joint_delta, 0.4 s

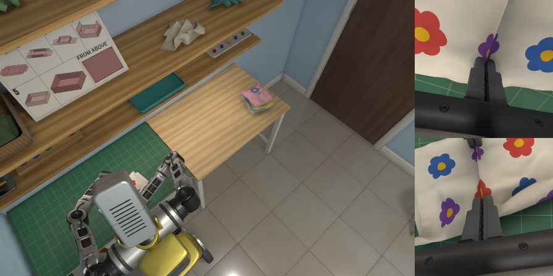R joints 62 24 -103 121 -160 88 97, 370 -26 833, 57 8 -82, 14 -99 0, 2. L joints 78 -2 -114 51 -83 65 -119, 498 -8 775, -3 -1 -100, -13 99 0, 2. Torso joints 425. Base. Camera -280 -73 2303, 38 -32 -86, -68 -73 -3

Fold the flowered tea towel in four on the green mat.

R478499493469501471495498 L498499499496499499498498 B500500500
